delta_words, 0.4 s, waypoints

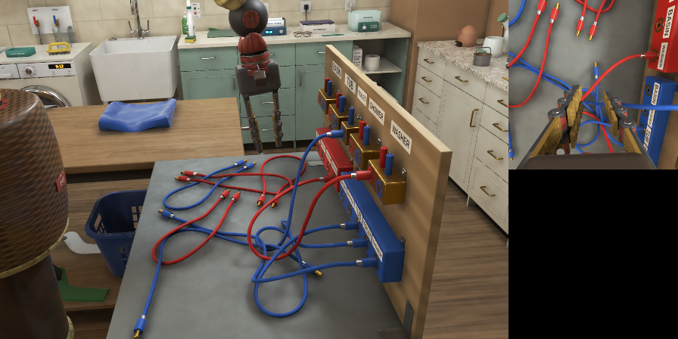R 17 417 1016, 12 99 -1, 98 -12 13, 34. Base. Camera 664, -2 44 90, 100 4 0

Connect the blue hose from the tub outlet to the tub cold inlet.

R right 1 down 154 away 7 tipaway 0 open 1 B500500500
